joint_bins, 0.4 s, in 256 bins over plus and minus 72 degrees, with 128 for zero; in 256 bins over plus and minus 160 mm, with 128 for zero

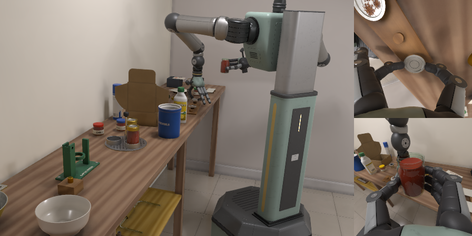R joints 27 58 -52 127 -19 4 143, 453 -5 224, 30 93 -20, 95 -31 0, 47, tips 0 -34 145, 23 30 146, 0 31 147, -23 31 146. L joints 97 34 -124 108 -60 -3 -7, 469 188 32, -1 0 -100, 98 22 -1, 39, tips 0 33 129, 23 -94 136, 0 -24 131, -23 -94 136. Torso joints 690. Base. Camera -1391 1380 590, 83 -48 -29, -49 -87 4

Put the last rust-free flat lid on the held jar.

128 128 128 128 128 128 128 65 128 128 128 128 128 128 128 128 128 128 128 128 138 130 134 136 119 135 132 49 128 128 128 128 128 128 128 128 128 128 128 128 128 128 128 128
